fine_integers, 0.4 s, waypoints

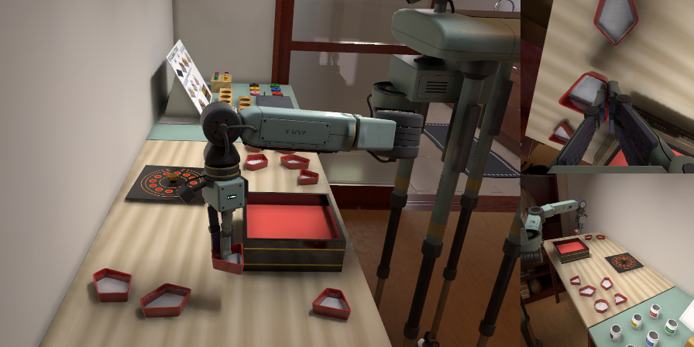R 683 432 109, -4 10 -99, 41 -91 -10, 2. Base. Camera 677 1177 621, -7 -90 -43, -100 6 4
68254,43223,10904,-29699,-6405,222,219,0,0,0

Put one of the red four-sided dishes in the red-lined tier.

56534,32742,12652,-29883,-6037,315,0,-2,12,0
